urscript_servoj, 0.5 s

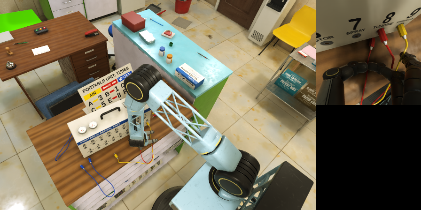R joints -9 65 3 120 58 -32 74, 605 -7 7, 28 -37 -89, -53 -83 17, 0, tips 0 -13 156, 30 95 176, 0 6 161, -30 106 171. Torso joints 780. Base. Camera 147 449 1303, 36 -47 -80, -70 -71 9
servoj([-0.1566, 1.1287, 0.0446, 2.0928, 1.0072, -0.5541, 1.2841])
rq_move(255)
set_thumb([0.000, -0.013, 0.156])
set_index([0.030, 0.095, 0.176])
set_middle([0.000, 0.006, 0.161])
set_ring([-0.030, 0.106, 0.171])
set_torso([0.780])
set_base([0.000, 0.000, 0.0000])

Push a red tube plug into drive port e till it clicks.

servoj([-0.1606, 1.1233, 0.0702, 2.1260, 0.9896, -0.5874, 1.3254])
set_thumb([0.000, 0.001, 0.148])
set_index([0.030, 0.095, 0.175])
set_middle([0.000, -0.020, 0.143])
set_ring([-0.030, 0.099, 0.174])
set_base([0.000, 0.000, -0.0004])
